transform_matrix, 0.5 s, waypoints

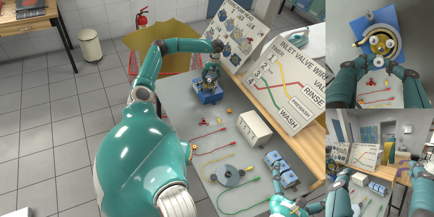R 375 -326 427, 88 47 -7, 48 -88 4, 126, tips 0 -75 146, 12 74 147, -12 74 147. L 516 410 135, -1 0 -100, 93 -36 -1, 16, tips 0 17 146, 12 -17 147, -12 -16 146. Base. Camera -79 -435 1050, 21 61 -76, 94 -34 -1
right matrix: 0.042 0.476 0.879 0.375 0.069 -0.879 0.472 -0.326 0.997 0.041 -0.070 0.427; gripper: 0.126; thumb: 0.000 -0.075 0.146; index: 0.012 0.074 0.147; middle: -0.012 0.074 0.147
left matrix: 0.359 0.933 -0.007 0.516 0.933 -0.359 0.000 0.410 -0.002 -0.007 -1.000 0.135; gripper: 0.016; thumb: 0.000 0.017 0.146; index: 0.012 -0.017 0.147; middle: -0.012 -0.016 0.146
base: 0.000 0.000 0.000

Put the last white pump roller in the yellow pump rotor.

right matrix: 0.042 0.476 0.879 0.376 0.069 -0.879 0.472 -0.325 0.997 0.041 -0.070 0.427
left matrix: 0.360 0.933 -0.007 0.517 0.933 -0.360 0.000 0.410 -0.002 -0.007 -1.000 0.124; gripper: 0.001; thumb: 0.000 0.014 0.145; index: 0.012 -0.013 0.146; middle: -0.012 -0.015 0.146
